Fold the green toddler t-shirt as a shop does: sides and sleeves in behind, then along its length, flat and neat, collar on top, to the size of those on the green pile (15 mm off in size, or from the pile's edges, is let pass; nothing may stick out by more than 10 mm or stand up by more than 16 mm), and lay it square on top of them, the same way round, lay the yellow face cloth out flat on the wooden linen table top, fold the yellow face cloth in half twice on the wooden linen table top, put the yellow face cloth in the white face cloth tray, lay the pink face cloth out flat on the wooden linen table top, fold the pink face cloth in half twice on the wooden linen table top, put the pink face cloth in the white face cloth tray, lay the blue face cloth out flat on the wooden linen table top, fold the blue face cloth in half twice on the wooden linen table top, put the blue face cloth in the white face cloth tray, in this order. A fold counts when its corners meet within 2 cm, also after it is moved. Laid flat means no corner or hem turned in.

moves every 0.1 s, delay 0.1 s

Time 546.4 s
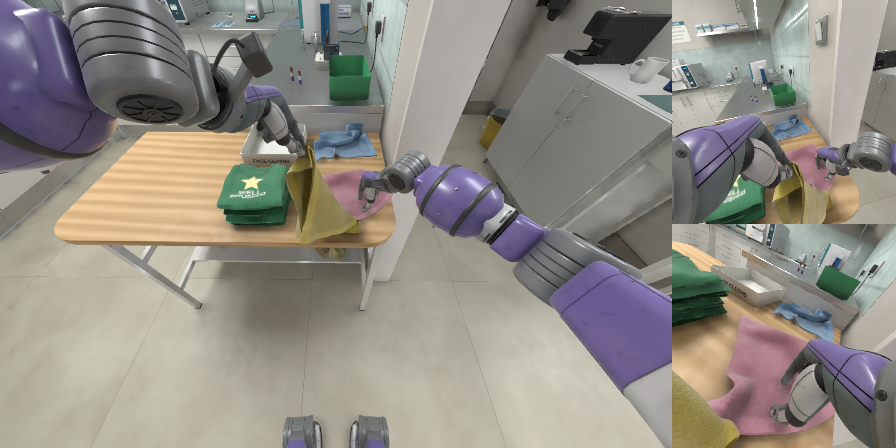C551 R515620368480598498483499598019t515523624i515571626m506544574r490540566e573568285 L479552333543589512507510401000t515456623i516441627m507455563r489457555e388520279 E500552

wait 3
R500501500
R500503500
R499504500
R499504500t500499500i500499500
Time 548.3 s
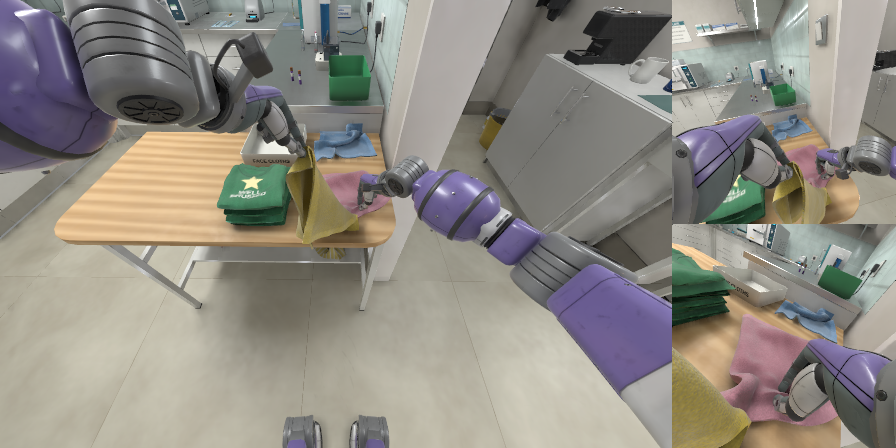C551 R514622368479598498482498598000t517536622i517556623m507544565r490542558e573570284 L479552333543589512507510401000t515456623i516441627m507455563r489457555e388520279 E500552

R501504500t499502500i500498500r500501499
Rt499500500i500500501
R501505499t499499501i500501501m500500501r500500501
Ri500502501m500499503r500499502
Rt499498501i499502501m500500502r500499503
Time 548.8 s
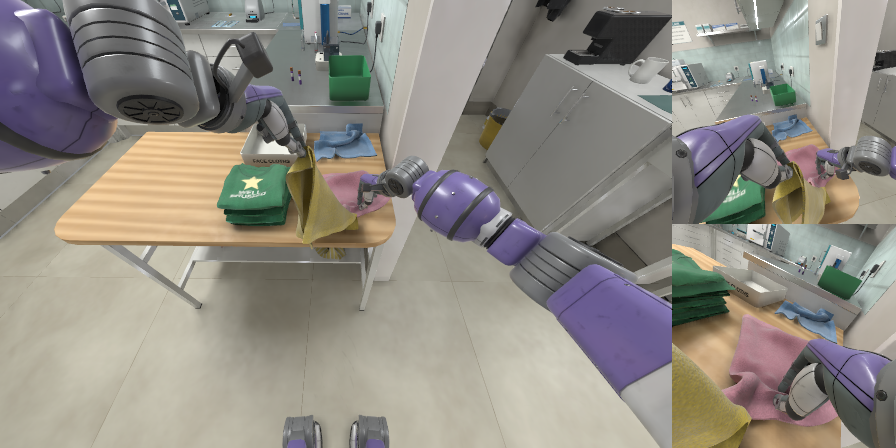C551 R514622368479598498482498598000t516537623i517556624m507544564r490542557e573570284 L479552333543589512507510401000t515456623i516441627m507455563r489457555e388520279 E500552

Rt499497501i499503501m500501504r500499505
R501505499t498497501i499504501m499499509r500498507
Ri499505501r500499506
Ri500502501r500499504
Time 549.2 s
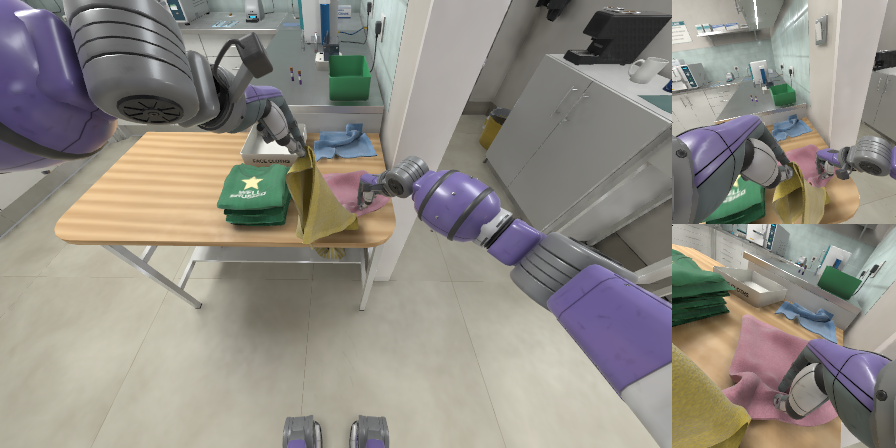C551 R513622368479598498482498598000t516537623i516558625m506543573r490540564e573570284 L479552333543589512507510401000t515456623i516441627m507455563r489457555e388520279 E500552

R501504499t500503500i501495499m500501500r500500501
Rt500510497i502489496m500500497r500500497
R501505500t500514495i502485494
Rm500500497r500500497
